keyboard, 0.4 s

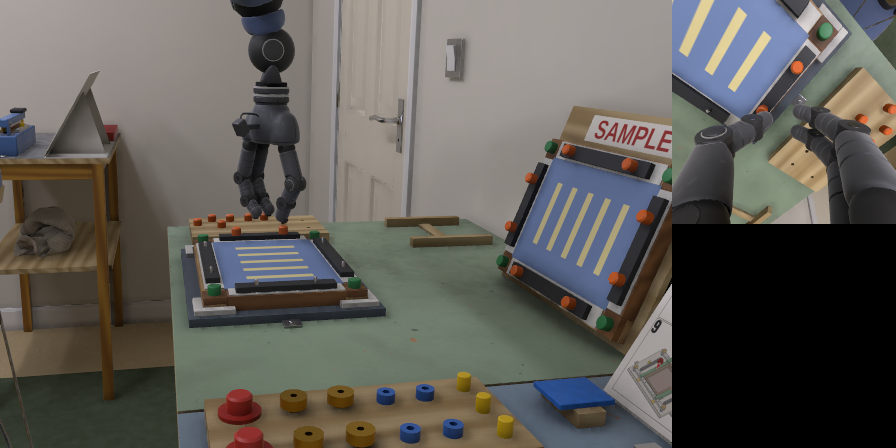R -105 257 1206, 0 100 -1, -76 1 65, 25, tips 0 -27 179, 15 21 178, -15 20 178. Base. Camera 339, 1 23 97, 100 -3 0

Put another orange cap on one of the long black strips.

> a52 f4 w63 x4 thumb 0 6 -2 B 0 0 0.1
